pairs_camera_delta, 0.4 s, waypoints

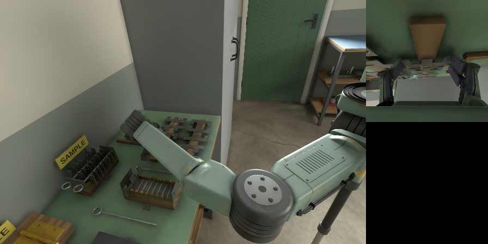R -88 86 783, 17 31 93, -96 -14 23, 99. Base. Camera 1356, -9 -84 -54

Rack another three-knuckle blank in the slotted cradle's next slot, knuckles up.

position x=-6 y=-20 z=-37 rotation rx=-6.8 ry=+6.0 rz=+7.3 grip=-12 | base forward=+0 left=+0 turn_left=+0.0
